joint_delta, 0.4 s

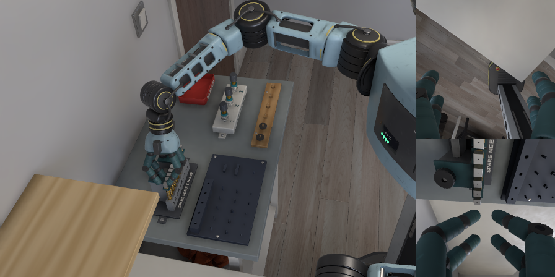R joints 96 58 -107 81 -70 62 47, 571 -299 154, 19 32 -93, -86 50 0, 13, tips 19 -14 130, 19 15 130, -19 14 130, -19 -15 130. L joints 151 46 -147 109 -55 75 -52, 443 260 285, 0 0 -100, 0 -100 0, 112, tips 19 66 131, 19 -66 131, -19 -66 131, -19 66 131. Torso joints 777. Base. Camera 628 460 1072, -16 -66 -73, -93 35 -11

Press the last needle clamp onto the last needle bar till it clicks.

R465498516467534470444503t500498501i500501501m500502501r500499501 B500500500
